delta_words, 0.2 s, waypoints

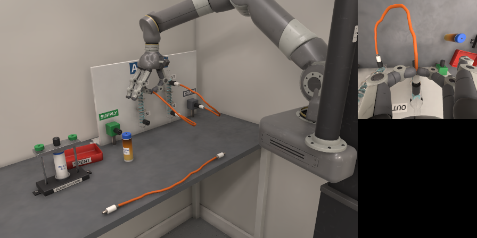R -122 353 1256, -5 100 -6, -76 -8 -65, 0, tips 0 -15 158, 30 108 170, 0 8 161, -30 96 176. Base. Camera 581, -1 35 94, 100 2 0

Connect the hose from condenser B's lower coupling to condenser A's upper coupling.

R left 10 up 2 away 10 tipaway 0t500520487i500501499m500470477r500499500 B500500500
